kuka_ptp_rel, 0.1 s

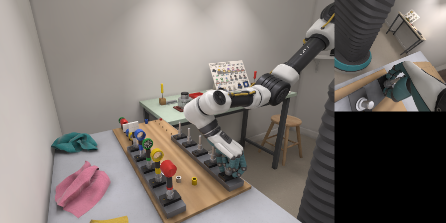R joints 36 23 60 55 -110 -105, 469 -333 62, 0 1 -100, -22 98 0, 27, tips 15 26 125, 24 68 125, 6 68 126, -10 40 66, -22 40 59. Torso joints 442. Base. Camera 979 -102 459, -67 -66 -34, -69 72 -4

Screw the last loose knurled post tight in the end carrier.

PTP_REL {A1 -0.08, A2 0.07, A3 0.05, A4 0.26, A5 0.07, A6 0.05}
